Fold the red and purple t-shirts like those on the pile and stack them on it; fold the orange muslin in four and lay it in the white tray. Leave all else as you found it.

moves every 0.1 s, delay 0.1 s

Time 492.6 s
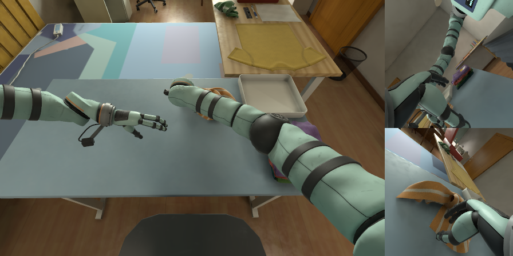C556 R506639368502600503566496575039t513514605i519566606m502565605e544582299 L468612318555584501416555499081t512510603i518411604m504410605e386538284 E500550

R505497500499500501500
R504498500498500501500
R503499500
R503501499499500501500
R503502499
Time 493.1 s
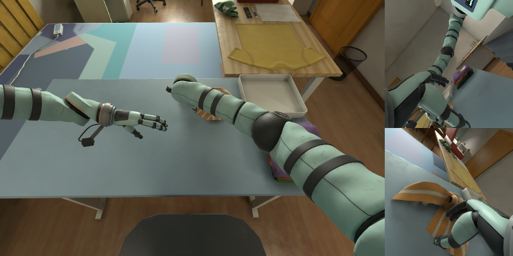C556 R508639369501600500567499575046t513510605i518569605m503569605e545581299 L468612318555584501416555499081t512510603i518411604m504410605e386538284 E500550

R502503499
R501505499
R501506499
R501505498
R502505498
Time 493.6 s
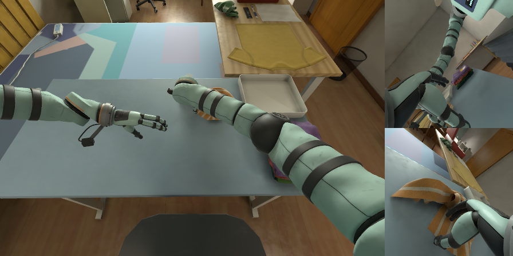C556 R508643369500600500567500575046t513510605i518569605m503569605e544582298 L468612318555584501416555499081t512510603i518411604m504410605e386538284 E500550

R501504499
R501503499
R501502498
hold
hold
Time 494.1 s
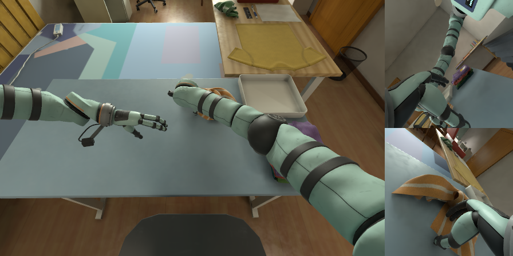C556 R508645369501600500567500575046t513510605i518569605m503569605e543582298 L468612318555584501416555499081t512510603i518411604m504410605e386538284 E500550

Ri500500501
Rm501499501
R501501498t499499500
hold
R501501498
hold
Ri500499500
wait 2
Rt500501500
Rm499500500
Ri500500499
hold
Rt501500500
